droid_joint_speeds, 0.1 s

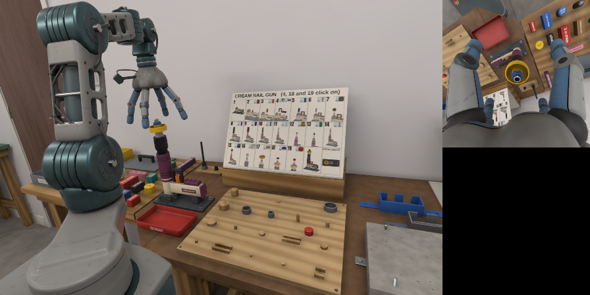R joints -36 26 8 85 0 88 -4, 543 159 297, -1 0 -100, 97 24 -1, 160, tips 0 -93 158, 94 0 157, 0 93 158, -93 0 158. Torso joints 570. Base. Camera -157 -351 446, 88 36 -31, 35 -93 -11

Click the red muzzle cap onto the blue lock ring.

[-0.03, 0.24, -0.02, -0.25, 0.11, 0.28, -0.32, 0.11, 0.000, 0.011, 0.003, 0.000, 0.000, 0.000, 0.000, 0.000, 0.000, 0.000, 0.000, 0.000, 0.003, 0.000, 0.000, 0.00]
